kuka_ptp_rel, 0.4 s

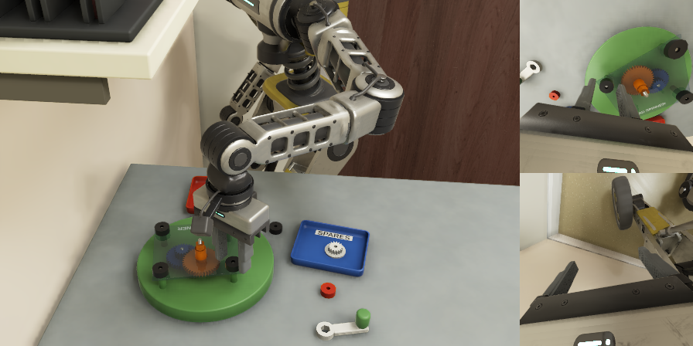R joints -42 9 -1 83 9 -41 0, 42 -271 459, 0 0 -100, 0 100 0, 110. L joints 66 78 -60 74 -97 95 -160, 410 557 920, -1 0 -100, 43 -90 0, 38. Torso joints 378. Base. Camera 660 1136 1532, -37 -73 -58, -89 45 0

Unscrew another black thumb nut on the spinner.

L: PTP_REL {A1 -0.63, A2 0.02, A3 -0.25, A4 -0.21, A5 0.13, A6 -0.88, A7 -0.19}
